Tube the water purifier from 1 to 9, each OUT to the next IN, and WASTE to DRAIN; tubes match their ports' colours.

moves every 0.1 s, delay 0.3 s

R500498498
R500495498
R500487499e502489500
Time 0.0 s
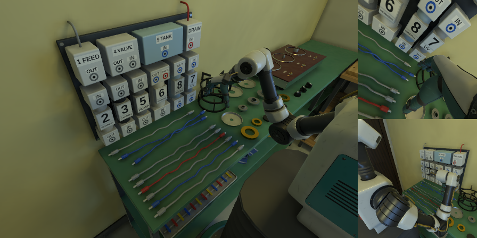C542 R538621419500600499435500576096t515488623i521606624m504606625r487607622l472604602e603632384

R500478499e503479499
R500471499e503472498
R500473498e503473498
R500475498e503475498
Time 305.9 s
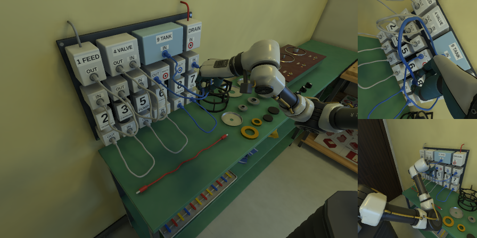C542 R517586394482589541404474513003t515535624i516559625m507545563r490542556l478542551e608599374

R496501533519471496500
R501520529518473497500
R504535524516475498500
R501538521512481499500
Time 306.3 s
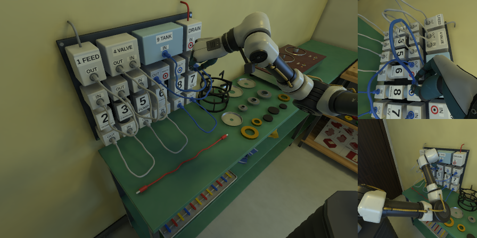C542 R511578409471578556406488468003t515535624i516559625m507545563r490542556l478542551e614585383

R495533521507487500500
R489522519503493500500
R486510517
R488502511
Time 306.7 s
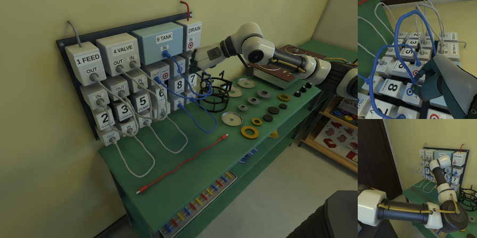C542 R511591420455567559420499440003t515535624i516559625m507545563r490542556l478542551e623579385

hold
hold
hold
hold
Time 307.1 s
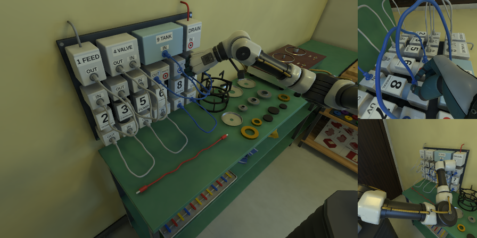C542 R506595426452566558423500437003t515535624i516559625m507545563r490542556l478542551e615586382

hold
Rt506524490r500501499
hold
hold
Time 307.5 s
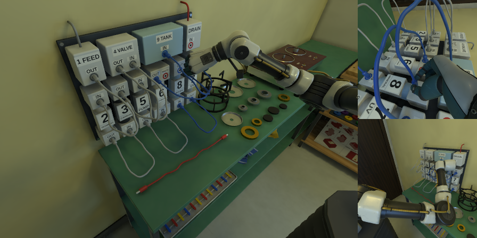C542 R506595426453566558422500437003t515535624i516559625m507545563r490542556l478542551e614587382

hold
Rt502523491
R500498498t500520492i503481492m500500499
R500498499501498501500t499512496i502488496m500501499l500500499
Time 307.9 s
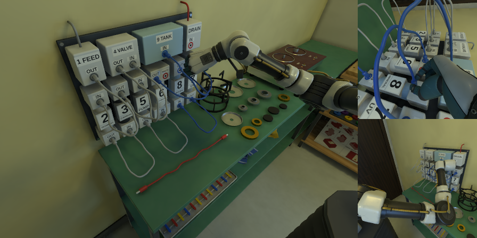C542 R506595426453566558422500437002t518535624i516559625m507545563r490543556l478542551e614587382

R499498501503496502500t498510497i501491497
R498498503503495502500
R497498503502496502500
R496497503
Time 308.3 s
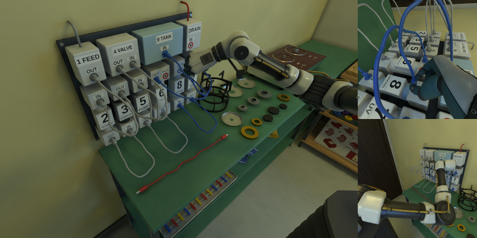C542 R506595426452566558423500436003t518534624i516559625m507545563r490543556l478542551e614587382

R496498504
R496498503
R498498502
Rt499513496i502488496m500499500l501500501
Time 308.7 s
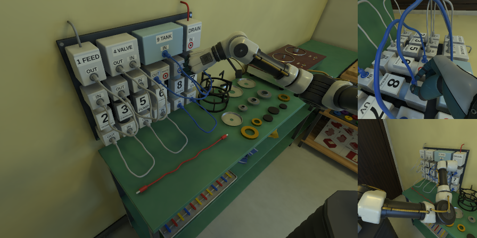C542 R504595428447563557427500432004t516534624i516559625m507546562r490543555l478542550e612587381

Rt499516495i502486495
Rt499518494i503483494
Rt499512496i502489496
hold
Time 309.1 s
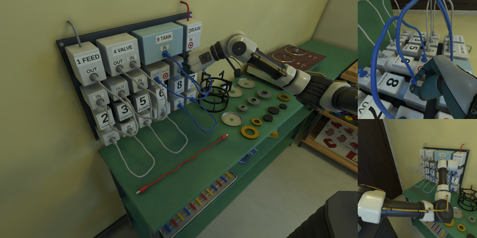C542 R504595429447563557427500432004t517534624i516559625m507545562r490543555l478542551e611587381

Rt498514495i502486495
Rt499517494i503484494
Rt499519493i503482493
Rt500521492i504480492
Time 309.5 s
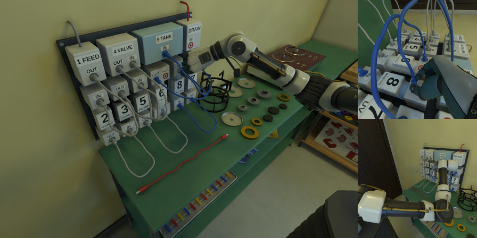C542 R504595429447563557426500432003t517534624i516559625m507545562r490543556l478542551e611587381

Rt500524490i504477490
hold
hold
hold
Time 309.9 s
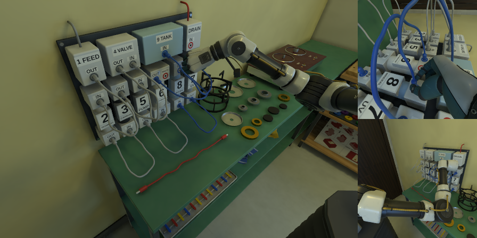C542 R504595429447563557426500432003t517534624i518559625m507545562r490543556l478542551e610587381

hold
R498498501t500527488i504473487
R496498503t501534484i505467482
R495498505t502534483i506466481
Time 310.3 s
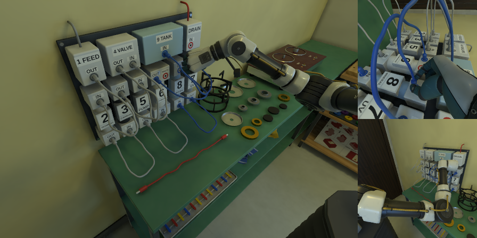C542 R504595429447563557426500432002t517535624i517559625m507545562r490543556l478542551e610587381

R495498506
Rt501535482
R497499503
hold
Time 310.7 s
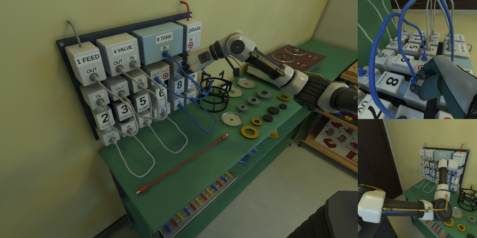C542 R503595430447563557427500432002t518535624i516559625m507545562r490543556l478542551e607588380

hold
R498500501t499518493i503481492
R501500498t500499500i500499500
R503500495501502500500t500498500i500502500
R505500491500503500500t500497500i500504500
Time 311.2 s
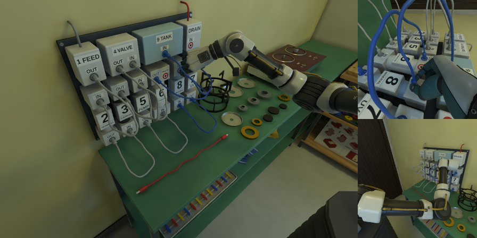C542 R503595430447563557427500432001t518536624i516559625m507545562r490543556l478542551e608588380

R508498487500503500500t500498500i500504500
R509498485500503500500
R507498489t500498500i500501500m500500501r500499501
Rt499498500m500499506r500498504l500498503
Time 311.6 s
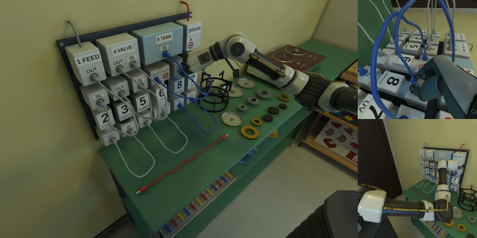C542 R504596429448563558425500434006t518532624i516562625m507545562r490543556l478542551e611588381

Rt498498500i499501500l501497504
Rm500499505r500499507l500499504
Rt498499500r500499505l500500502
Rt499504500i501496500m499500506r500499506l501499505
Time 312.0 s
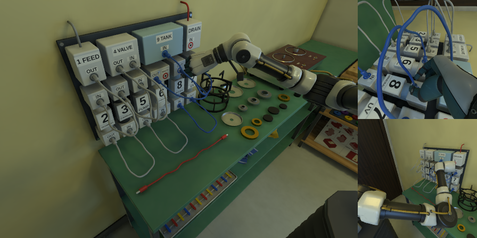C542 R506595426450563560423500436009t518530624i516564625m507544564r490542557l478541552e617586382

R500500499i500496500l501499504
R500500499501500500500i500496500r500500502
R500500500t500503500i500496500
Rt500503500i501496500
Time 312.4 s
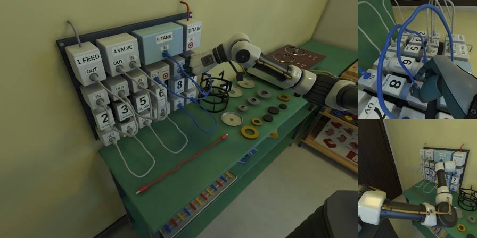C542 R506596426450563560423500436010t515529624i515565625m507543570r490540564l478539557e617586382

Ri501496500
R499497500t499503500i500496500
R498497502t499503500i500496500
R496496504t500503500i500495500
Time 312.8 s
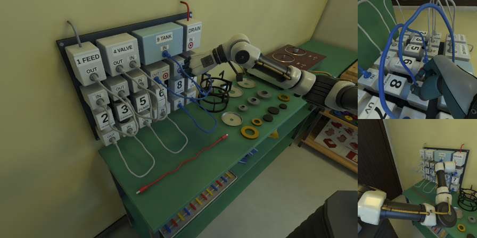C542 R506596426450563560423501436001t515535624i516559625m506543574r490540566l479539559e616587382

R496496506t500504500i501495500
R495495508t499501500i500497499
R494496510t499508498i502490497m500500499r500500499l500500499
R493497512t498509497r500500498
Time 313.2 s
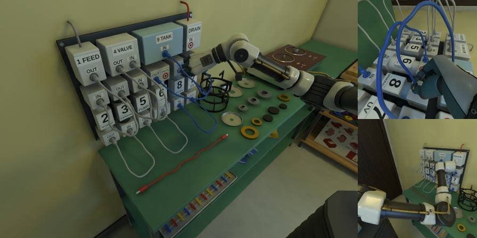C542 R505596427450563560423500436000t517537624i516556626m506543574r490540566l479539559e613588381

R492499513m500500498l500500498
R492500513r500501498
hold
hold
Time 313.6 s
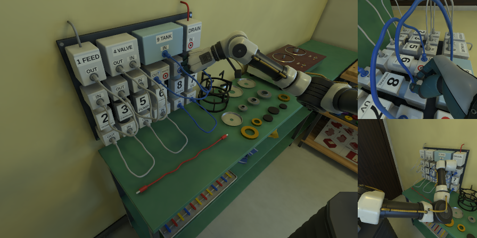C542 R504594428450563559424500435000t520536625i517555626m506543573r490540565l478539558e609588380

hold
hold
hold
hold
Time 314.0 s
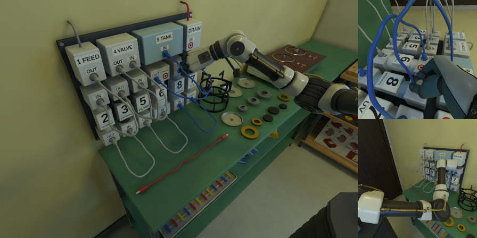C542 R503595429450564559424500435000t520536625i518555626m506543572r490541564l478539557e608589380

hold
R498500507m500500499l501501500
R500500503t495504499i499497498m501500500
R502500500t495496500i499506499m500500502r500500502l500500502
R503500496t496492500i498510499m500500503
R503498494t496491500i498510499
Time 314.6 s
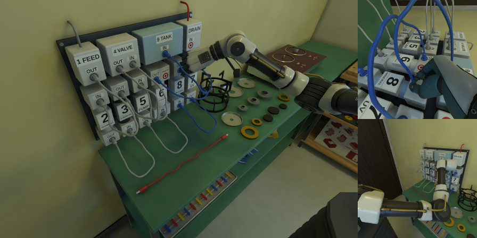C542 R504595429450563559424500435000t519537625i517555626m506543571r490541564l479540557e609588380

R503495492r500499501
R505487491t499498500i499502500
R507482489
R508479489
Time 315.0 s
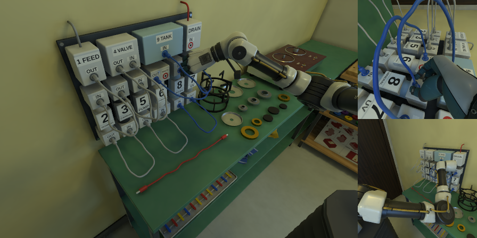C542 R505595429450563560423500436010t515529624i515565625m506544574r490541565l478539559e613588381

R508478490
R511476491500503499500
R515475491500507496500
R521480492500514493500
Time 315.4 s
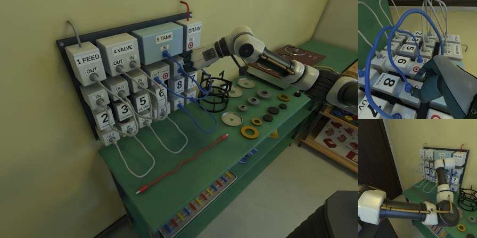C542 R508588424450562560423501436012t514528625i515566625m506544574r490540566l478539559e619581384

R525488493500521491500
R528500491500527490500
R530509487500532492500
R533521479500534495500
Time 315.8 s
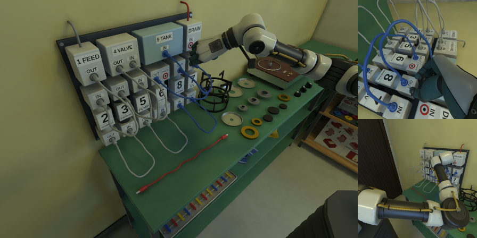C542 R515581422463565566416506447012t514528625i515566625m506544574r490540566l478539559e624574387

R535532471500533498500
R535541468498532501500
R534546470496531504500
R530551476494532506500
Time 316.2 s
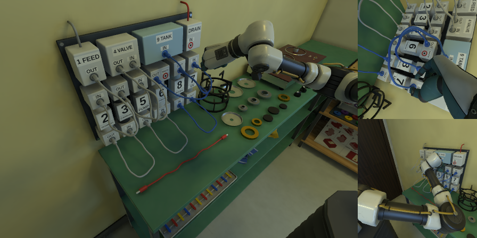C542 R531589415504567574401514492012t514528625i515566625m506544574r490540566l478539559e624584383

R525554482493532508500
R518561488493532509500
R511563492494530509500
R504564493496526507500
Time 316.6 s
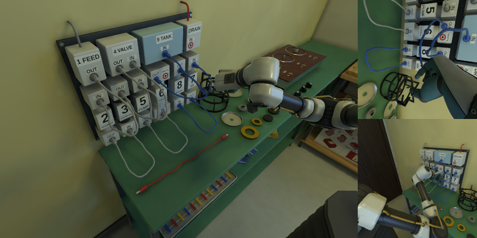C542 R544609406528574561406507535012t514528625i515566625m506544574r490540566l478539559e622608367

R500563493497521505500
R498557493499515503500
R498550494500509502500
R500539496500504501500
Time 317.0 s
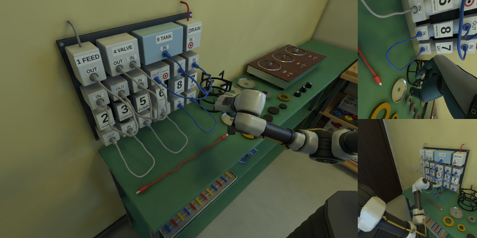C542 R548635403539582543425501566012t514528625i515566625m506544574r490540566l478539559e618623347

R501529498
R501516500
hold
R500499499
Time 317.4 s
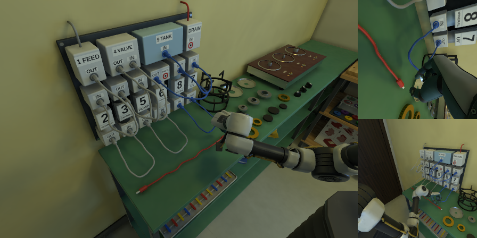C542 R548653401541582539431501573012t514528625i515566625m506544574r490540566l478539559e618627338

hold
hold
R499501499504502496500
R499505499507504492500
R498508498510505488500
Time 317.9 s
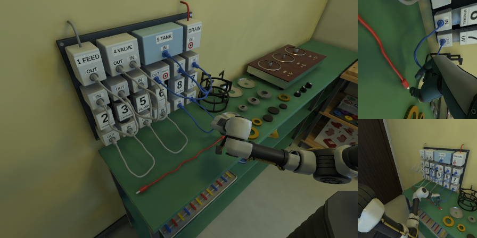C542 R548654401541582539431500572012t514528625i515566625m506544574r490540566l478539559e618628338

R498509499511505487500
R498512499510505488500
R499514499508504491500
R500513499505502495500
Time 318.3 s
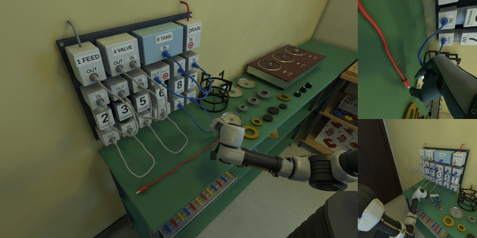C542 R548657401553573544435501576012t514528625i515566625m506544574r490540566l478539559e613629333

R502511500
R502506500
hold
hold
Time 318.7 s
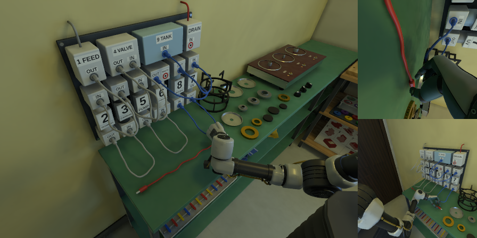C542 R548663402562562548439500579012t514528625i515566625m506544574r490540566l478539559e606630328

hold
hold
hold
R500498500
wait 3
Rt501506500i501495500
hold
R500499499t500506500i500495500
Rt500505500i500495500
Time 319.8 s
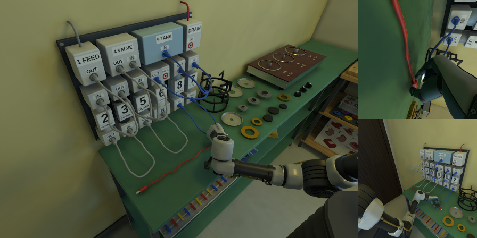C542 R548663402562562548439500579012t514528625i515566625m506544574r490540566l478539559e606630328

Rt500503499i500498499
Rt501509497i501491497m500500499r500500499l501500499
Rt502515495i503485495m500500497r500500497l501500497
Rt502517495i503484495
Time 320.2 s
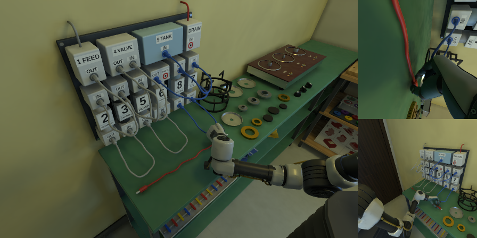C542 R548663402562562548439500579004t515533625i515561626m506543574r490540566l478539559e606630328

Rm500500497r500500497l501500497
Rm500500497r500500497l501501498
Rm500500497r500500497l501501498
Rm500500497r500500497l500500498
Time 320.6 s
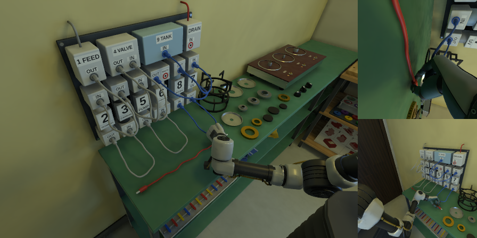C542 R548663402562562548439500579002t515535624i516560626m506544572r490540563l479539557e606630328

hold
R500497499m500500497r500501497l500500498
R500487499
R501475500500500499500m500500497
R504464502500500498500m500500497r499501499l500501499
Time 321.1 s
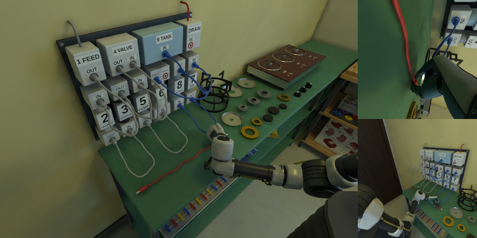C542 R548663402562562548439500579002t514535625i516560626m506544567r490540559l479540553e606630328

R510459505500500496500
R524458513499500490500
R537461521498499484500m500501499r500501499l500501499
R547466526497499480500
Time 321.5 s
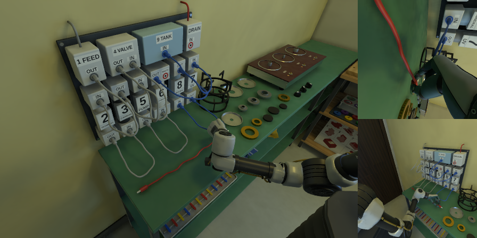C542 R549655402562561548438501579002t515535625i516560626m506544564r490541557l479540552e606629330

R552470526496499478500
R553469527495499476500
R551467527494499475500
R545461528495498474500
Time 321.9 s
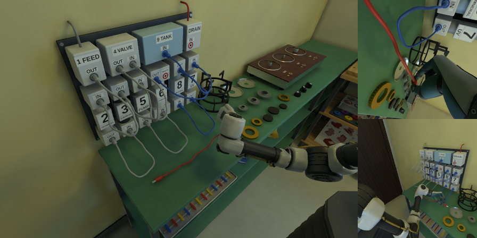C542 R565638412574547548439517578003t515535625i516560626m506545562r490542556l478542551e618624346

R537455529496497473500
R524449530499495474500
R513445529501494476500
R504441527503494478500
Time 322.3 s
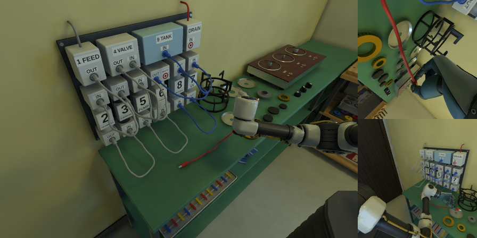C542 R583626422584525547446539575003t515535625i516560626m506545562r490542556l478542551e628614360

R498439524503494480500
R494437519503495481500
R491435515502496481500
R488438508498497483500
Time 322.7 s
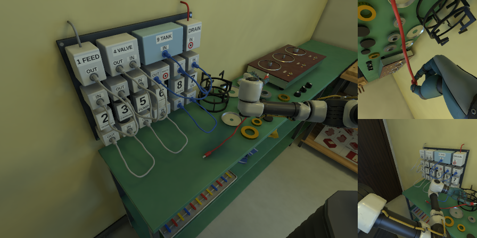C542 R589601436583492555459556572003t515535625i516560626m506545562r490542556l478542551e632597375

R483443502494496485500
R472456495488491489500
R461471489484485494500
R449485480482480498500
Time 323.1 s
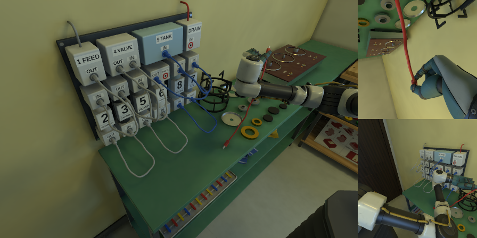C542 R586578442577474558468564570003t515535625i516560626m506545562r490542556l478542551e627592379

R443495473484477502500
R442504466486477505500
R447510462489480506500
R453515457490484507500
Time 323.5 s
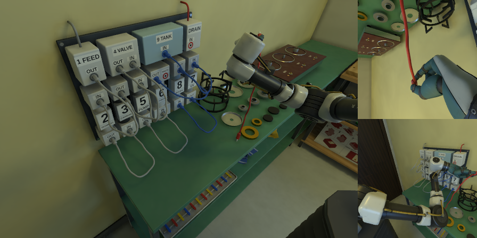C542 R571565439562480576464579550002t515535625i516560626m506545562r490542556l478542551e608597375

R458518452491488507500
R462519449491491507500
R465518446490492508500
R466515445489492507500
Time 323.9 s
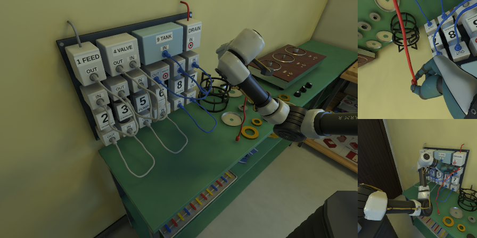C542 R546571422536501593446582520002t515535625i516560626m506545562r490542556l478542551e584608356

R465510444489491507500
R462502446489488506500
R458496452489485505500
R451496470490483502500
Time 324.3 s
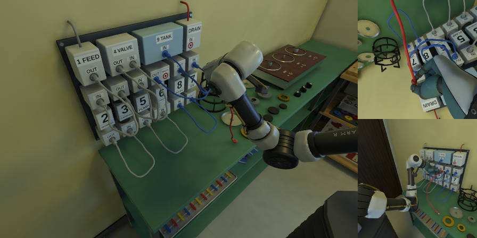C542 R531579400524517596437577502002t515535625i516560626m506545562r490542556l478542551e570612333

R447502491491481498500
R453514518493485495500
R464525539494490493500
R477530550494494492500
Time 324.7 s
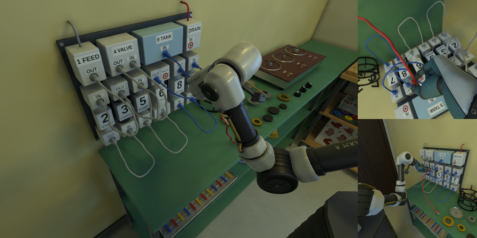C542 R512580383502532595436573477002t515535625i516560626m506545562r490542556l478542551e559606322

R486527550494497494500
R490519544496500496500
R490511536497501498500
R490505528
